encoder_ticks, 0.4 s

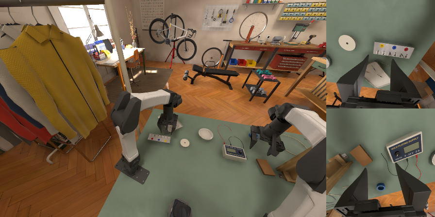R joints 1 24 76 79 89 3, 399 -292 118, 2 1 -100, 4 100 2, 75. L joints 17 6 102 71 89 29, 305 201 103, 1 -1 -100, -21 98 -1, 60. Camera -84 37 655, 69 33 -65, 43 -90 0
2054,2317,2917,2944,3063,2079,75,2243,2117,3212,2857,3066,2379,60

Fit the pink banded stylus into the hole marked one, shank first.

2054,2317,2917,2944,3063,2079,75,2239,2061,3211,2912,3066,2374,60
